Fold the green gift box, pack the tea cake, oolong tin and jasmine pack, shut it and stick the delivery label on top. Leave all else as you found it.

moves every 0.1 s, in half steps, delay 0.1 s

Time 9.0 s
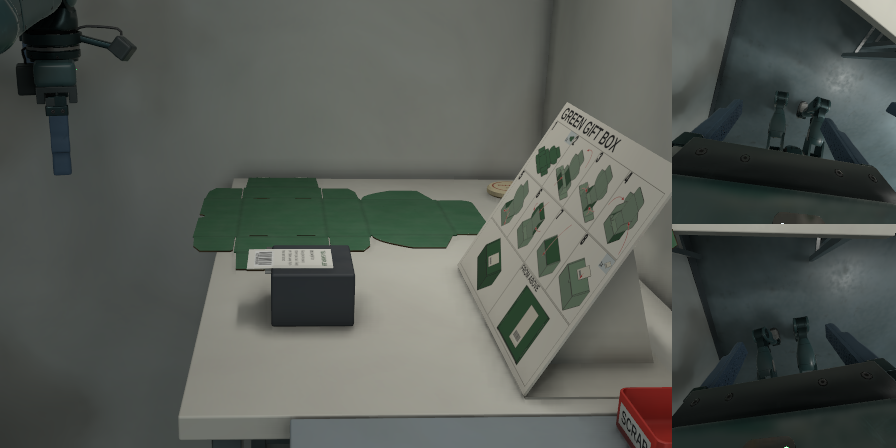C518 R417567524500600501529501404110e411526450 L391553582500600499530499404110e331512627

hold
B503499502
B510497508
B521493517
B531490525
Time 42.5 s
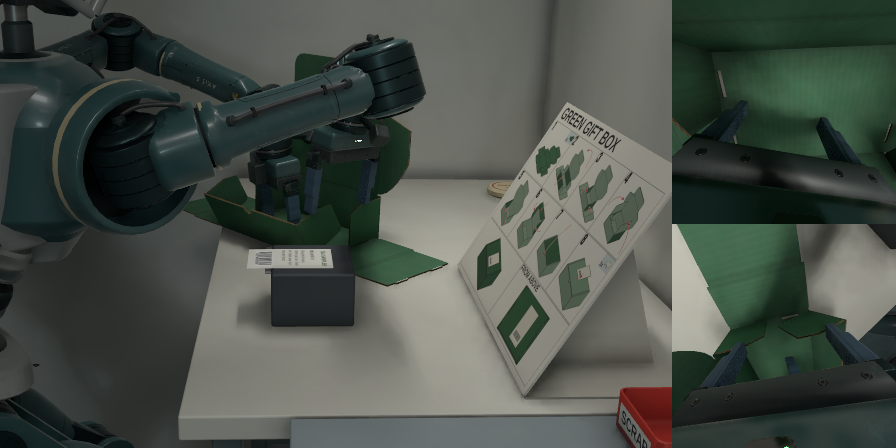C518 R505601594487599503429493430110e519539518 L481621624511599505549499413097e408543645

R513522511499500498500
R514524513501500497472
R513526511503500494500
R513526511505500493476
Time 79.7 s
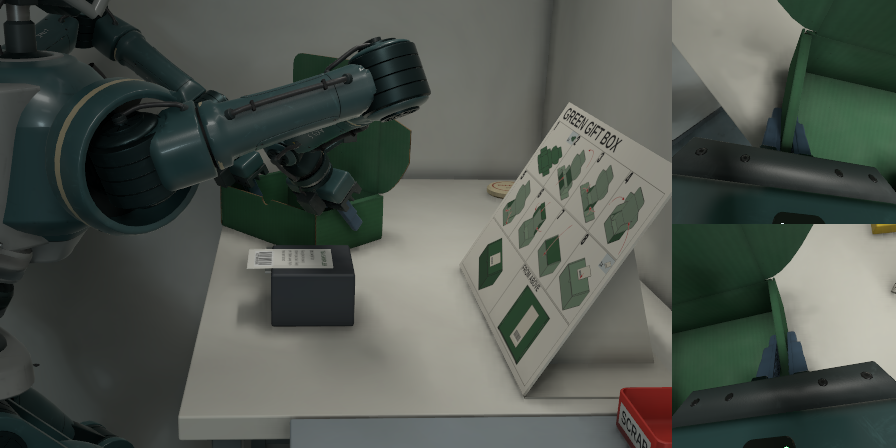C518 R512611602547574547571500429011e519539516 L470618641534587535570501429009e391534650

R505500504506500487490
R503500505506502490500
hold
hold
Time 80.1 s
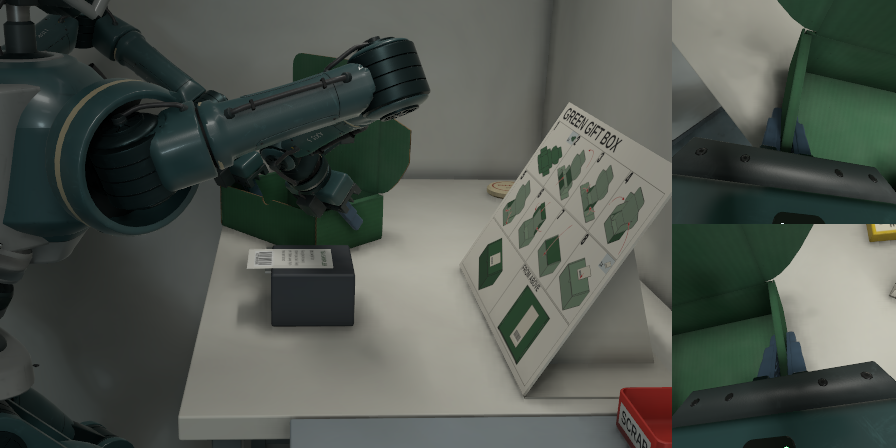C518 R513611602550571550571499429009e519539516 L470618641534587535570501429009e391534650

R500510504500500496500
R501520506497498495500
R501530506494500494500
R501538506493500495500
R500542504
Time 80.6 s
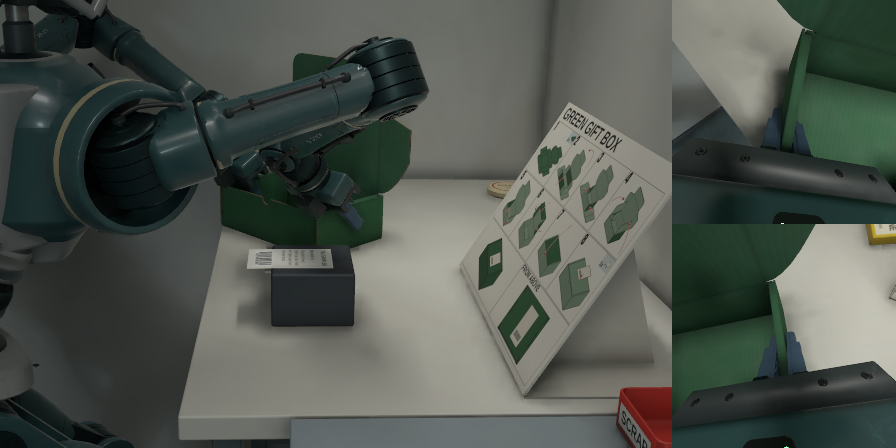C518 R513611602551570550571497430010e519539517 L470618641534587535570501429009e391534650

R500544504491502496500
R500544504
R500544504
R500544504
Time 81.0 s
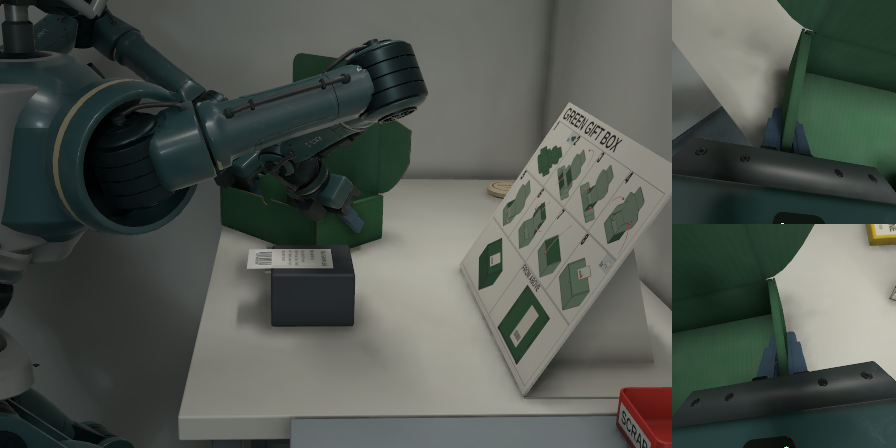C518 R513612602552570550572496430010e519540518 L470618641534587535570501429009e391534650

hold
hold
R500544504490500494510
R500544504488500491506
R501542506491502492500
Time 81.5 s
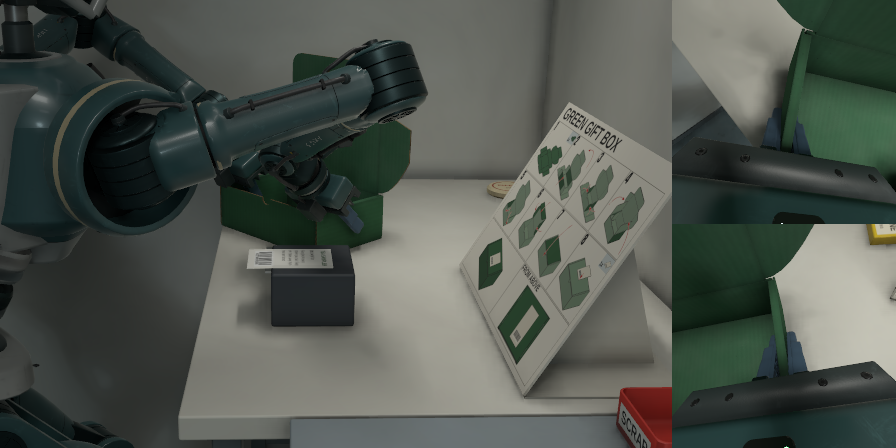C518 R513613602552571548572494431019e519539519 L470618641534587535570501429009e391534650

R502540508
R502540508
hold
hold
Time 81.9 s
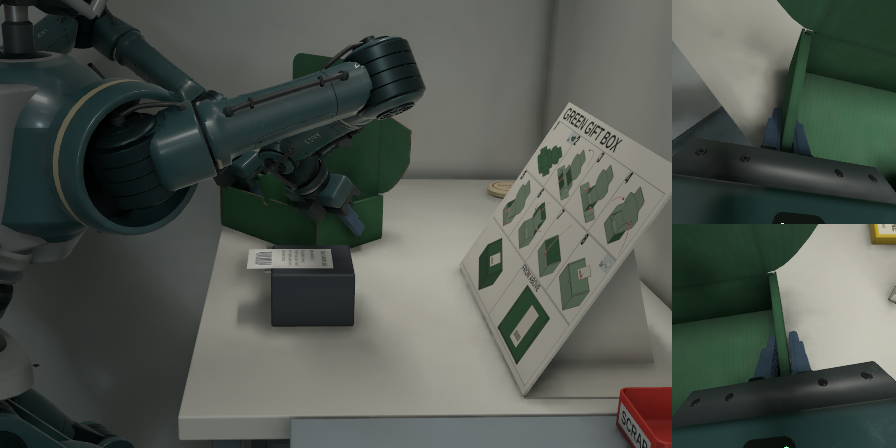C518 R513613602551573546573491432016e518539519 L470618641534587535570501429009e391534650

R504536507
R502524508506506494500
R502512508508506498500
R502508508
hold
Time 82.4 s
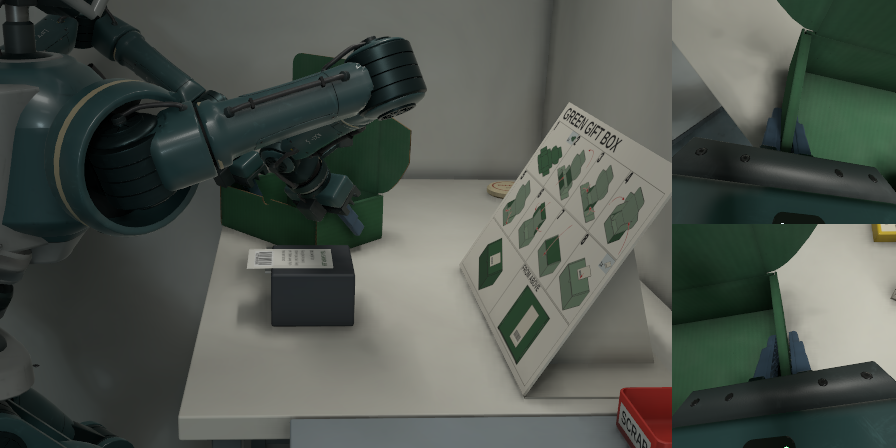C518 R512613602550573547573494432016e519539519 L470618641534587535570501429009e391534650

hold
hold
R499508503501502502505
R498500501500502507511
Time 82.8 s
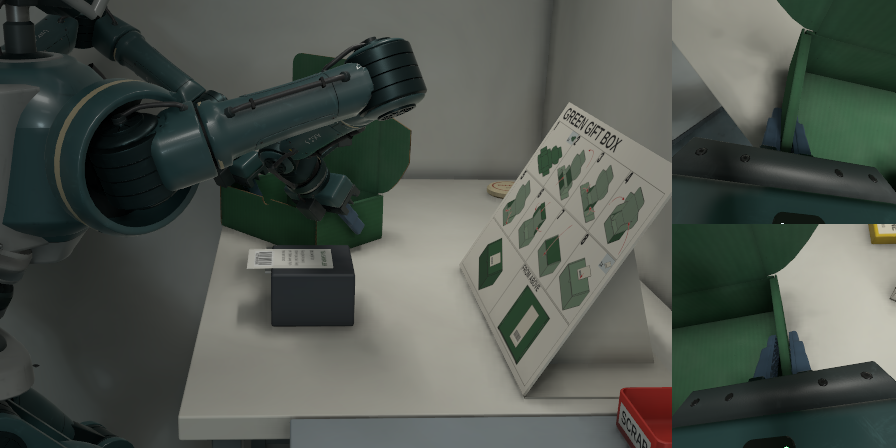C518 R513613602551572547572493431017e519539519 L470618641534587535570501429009e391534650

R496480500495502512500
R495454496491502517506
R493432492485502522500
R491420484483504523505
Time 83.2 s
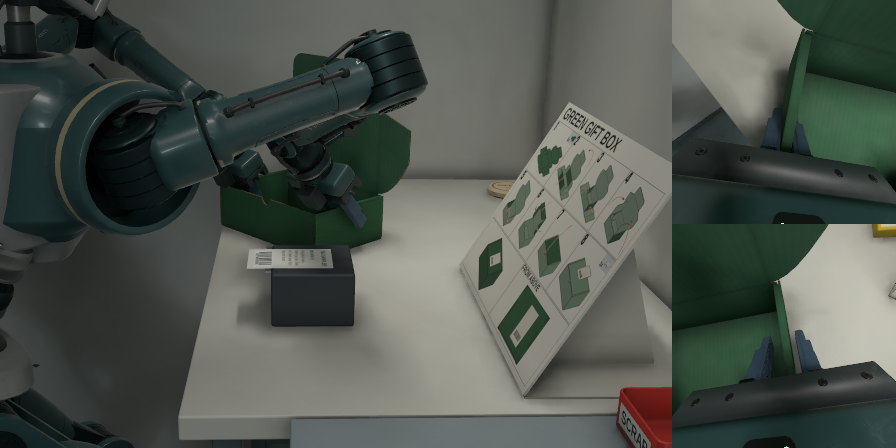C518 R511606602543579543572498431033e518533515 L470618641535587535569501428009e390534650

R485422462488510516500e488454463
R484432435493518508504e489458449
R485438417498524504500e489464437
R484442412498526501504
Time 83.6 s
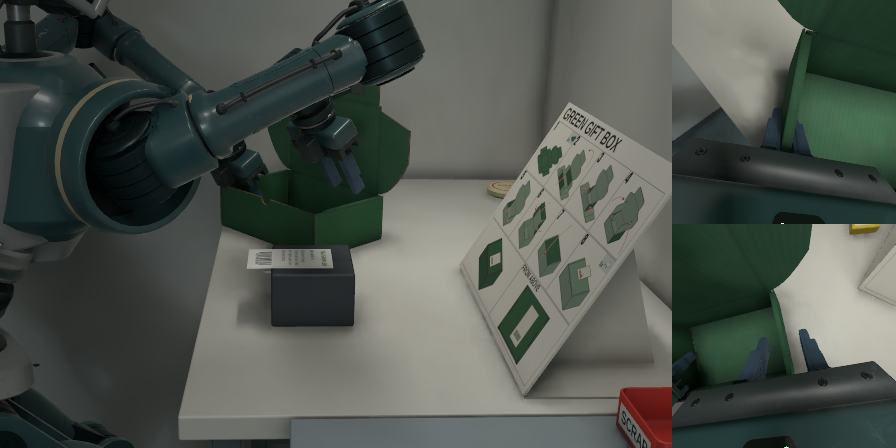C518 R508589591538587533565500424042e515524504 L470618641535587534569501428009e390534650

R485444409500528500500
R485444409500528500504
R484442408500528500500
R485448414499526498500
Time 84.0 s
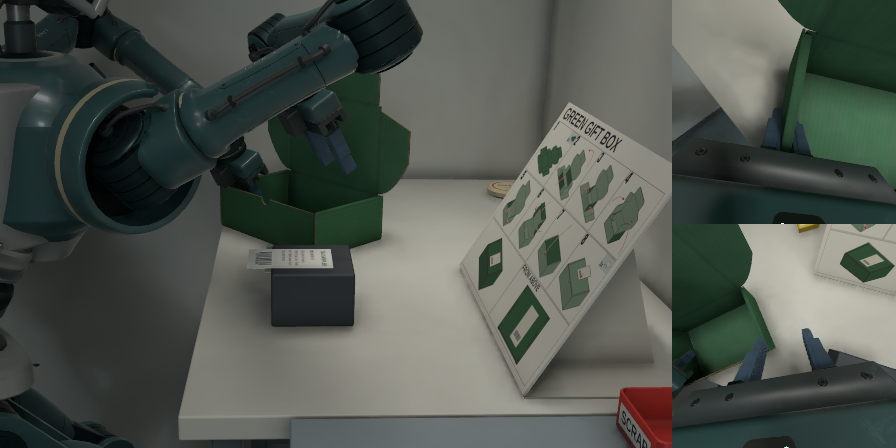C518 R505577572543587525549501413050e512520488 L470618641535587534569501428009e390534650

R491468448497516499500
R497490483
hold
R503504501500502500500
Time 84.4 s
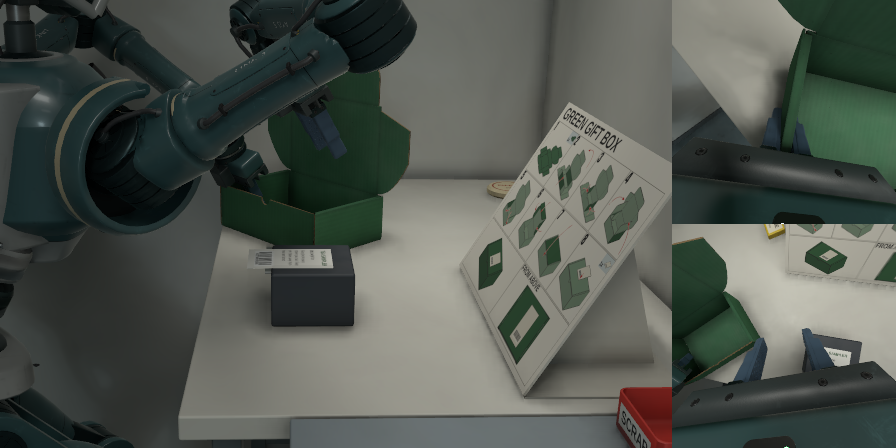C518 R503571562546587520541500409050e511519484 L470618641535587534569501428009e390534650

hold
hold
L498506501502500499500
L500502500
R500500500 L504502491500506500500
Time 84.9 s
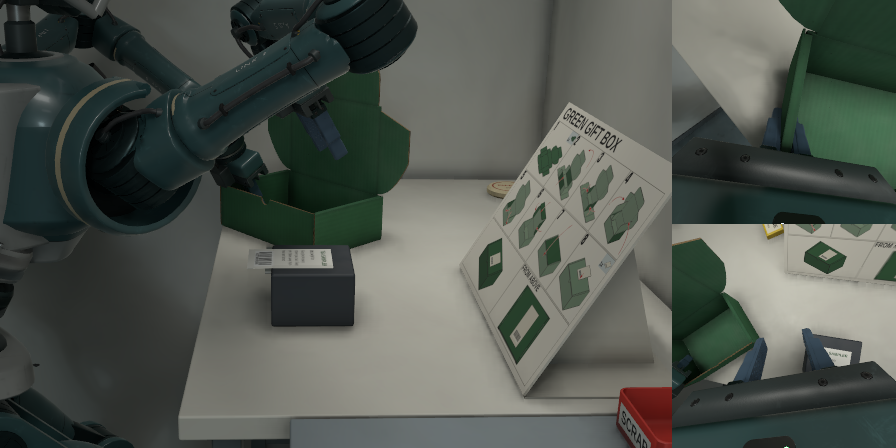C518 R503571562546587520540500408050e511519484 L470618641535587534569500428009e390534650

L508502482500510500500
L512502468500516500500
L515502462502522499500e516492491
Re496494498 L516502456502524499500
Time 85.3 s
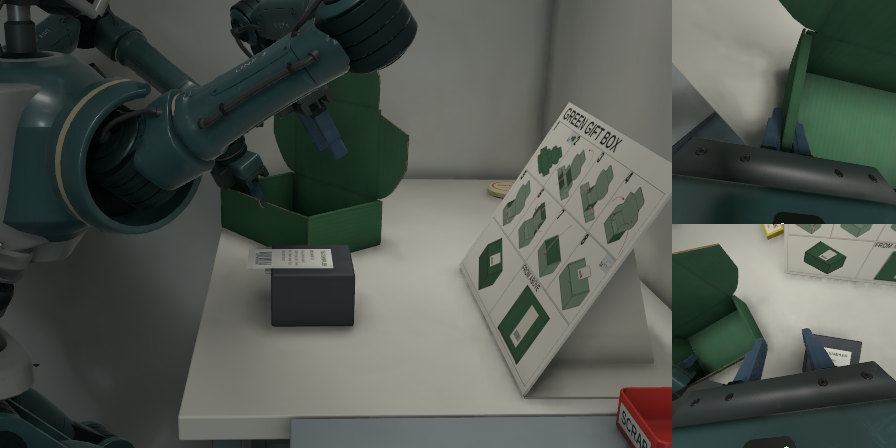C518 R503571562546587520540500408050e511519484 L472618635539587530561500421009e392533649

L518502455500524500500
L518502455500522500500
L517502461502520499500
L513502470502516499500
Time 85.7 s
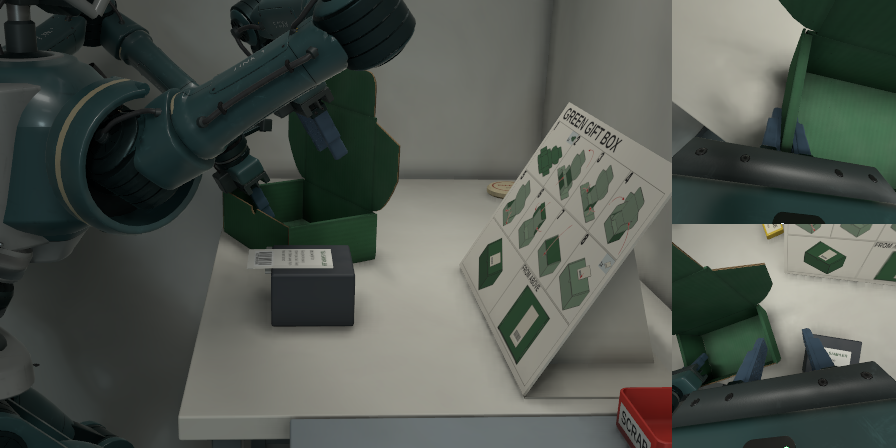C518 R503571562546587520540500408050e511518483 L476618625543587523547500412009e396533647

L508502482500510500500
L504502491
L502502496
hold
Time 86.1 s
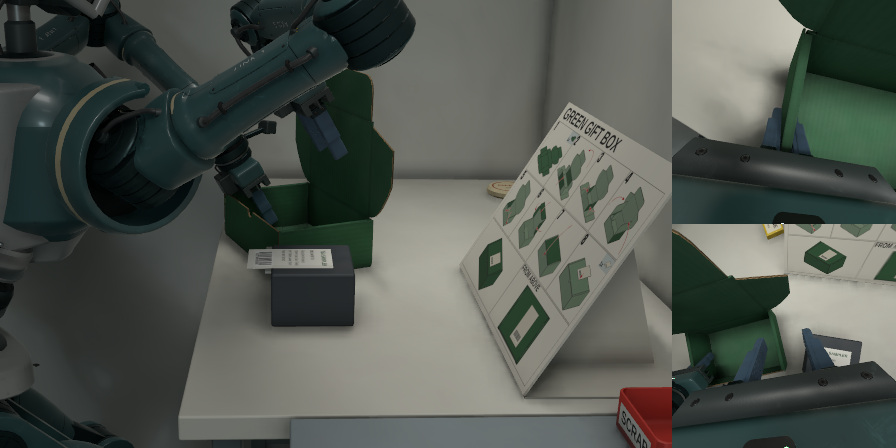C518 R503571562546587520540500408050e511518483 L477618622544587521543500410009e397533647

hold
L500500500500500500517
L500492500500500500521
L497460499
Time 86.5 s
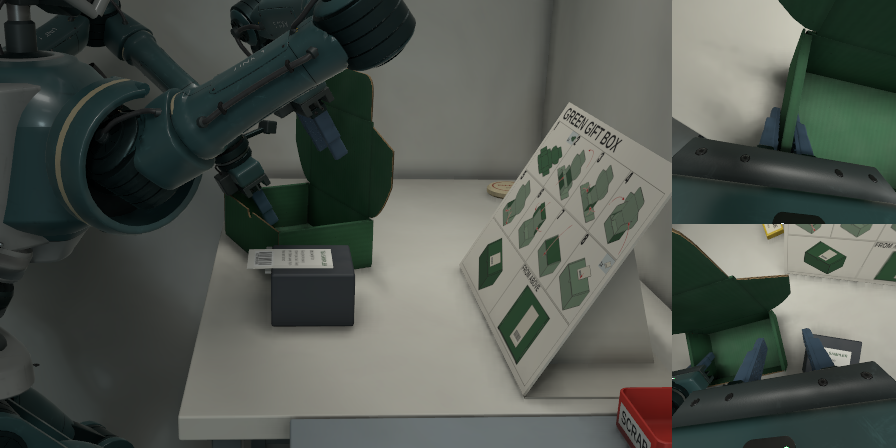C518 R503571562546587520540500408050e511518483 L477617622544588521543500410022e397532647

L495426499502500499511
L492410498
L489414504500498500513
L479430532500486500500
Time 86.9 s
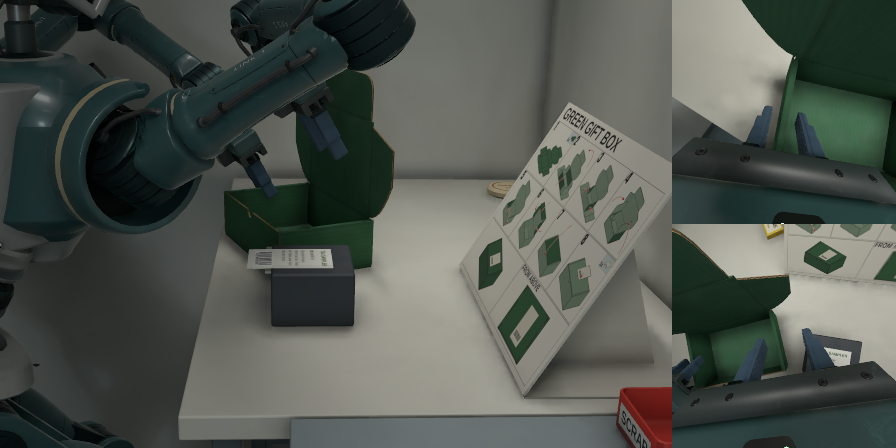C518 R503571562546587520540500408050e511518483 L475600622544587521543500410042e390524646

L468444562500476500518e446478503
L463454581500470500500e443484505
L463460588500468500519e444490507
L464462590500468500500e450496505
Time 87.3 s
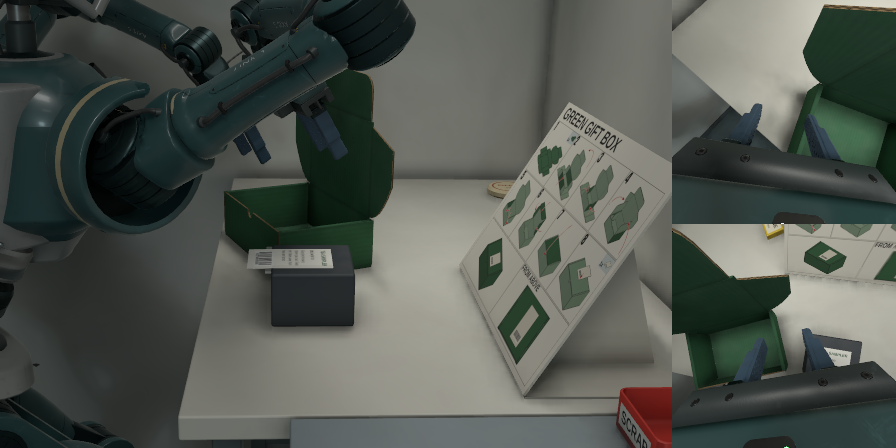C518 R503571562546587520540500408050e511518483 L468589638539587530561500420068e378521647

L468462590502468499516e460498502
L479464588502470499500e475498500
L490466591500470500510
L502470593500472500500
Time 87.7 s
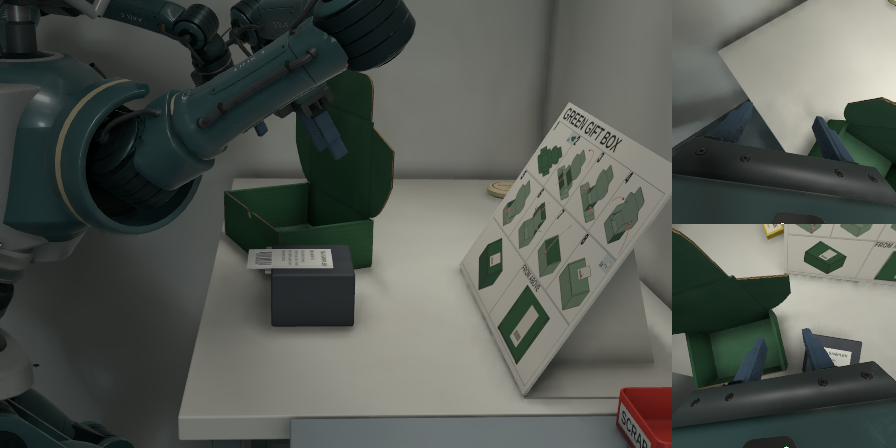C518 R503571562546587520540500408050e511518483 L463581658532587538577500436092e372520647

L514472593502474499509
L521472594502476499500
L523474593501476502509
L527474595502474499500
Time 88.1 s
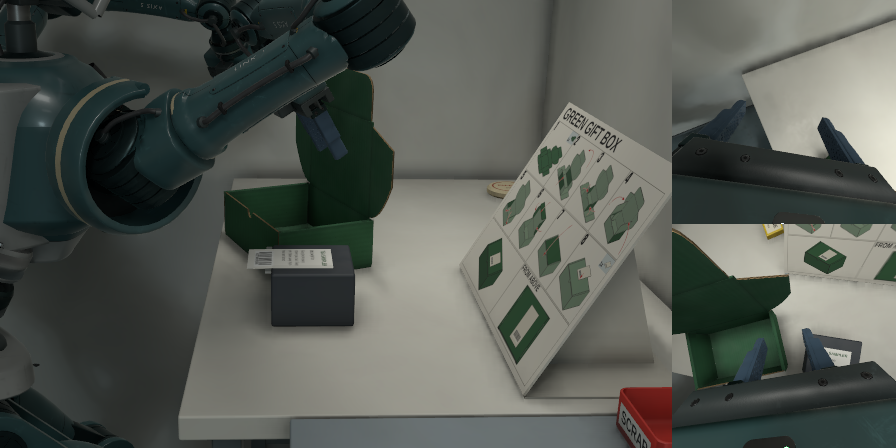C518 R503571562546587520540500408050e511518483 L467575678523587543588500452110e379522647

L526476586502476499500
L516484553502486499500
L505494518
hold
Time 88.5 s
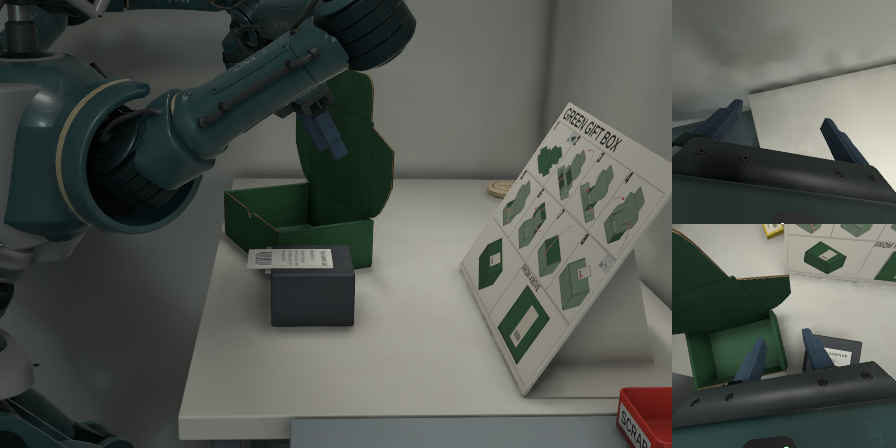C518 R503571562546587520540500408050e511518483 L470572690519587546593500463110e386524646

hold
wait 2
L502498499
hold
hold
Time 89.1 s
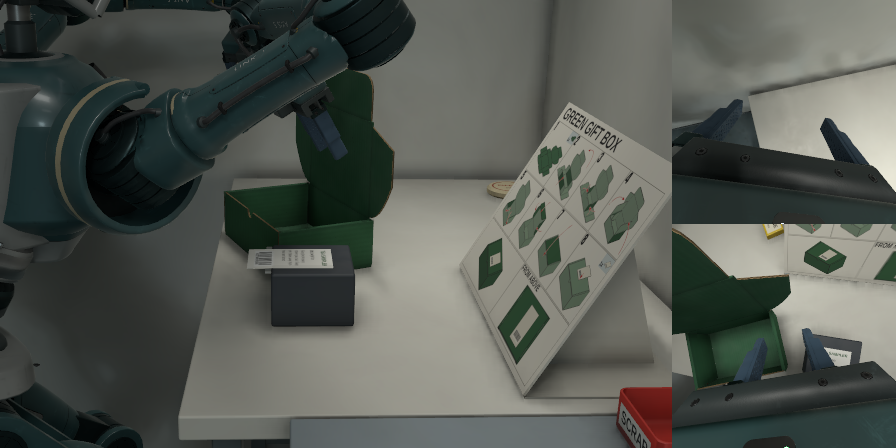C518 R503571562546587520540500408050e511518483 L470572690519587546593500462110e386524646

hold
B500501498
B501504491
B503508481
B506512471
